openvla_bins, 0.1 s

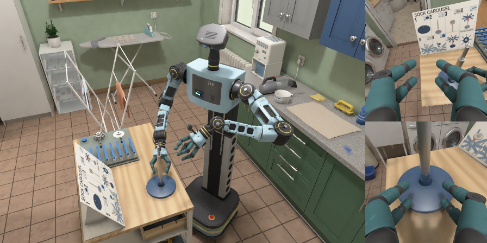R -127 283 1514, 5 89 -45, -100 4 -4, 55, tips 19 -36 131, 19 36 131, -19 36 131, -19 -36 131. L -10 148 1241, -78 63 5, -28 -41 87, 34, tips 19 25 131, 19 -25 131, -19 -25 131, -19 25 131. Base. Camera 1155, -1 -82 -57

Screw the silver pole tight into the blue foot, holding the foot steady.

128 128 128 128 128 128 128 128 128 128 128 128 128 128 128 128 128 128 128 123 125 132 133 139 121 77 128 128 128 128 128 128 128 128 128 128 128 128 128 128 128
